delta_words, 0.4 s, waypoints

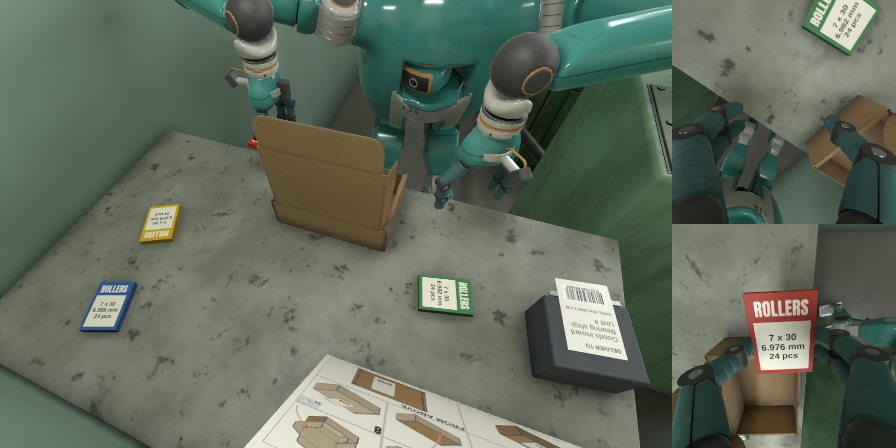R -147 457 557, -1 100 0, 33 0 94, 62, tips 0 -41 145, 12 38 146, -12 38 146. L 213 459 382, 0 100 -1, -97 -1 -26, 90, tips 0 54 146, 12 -53 147, -12 -53 147. Base. Camera 1378, -4 81 58, 100 5 0

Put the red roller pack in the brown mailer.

R right 90 down 2 near 57 cw 1 close 15t500526494i500479496m500479496 L near 1 open 1t500500500i500500500m500500500 B500500500
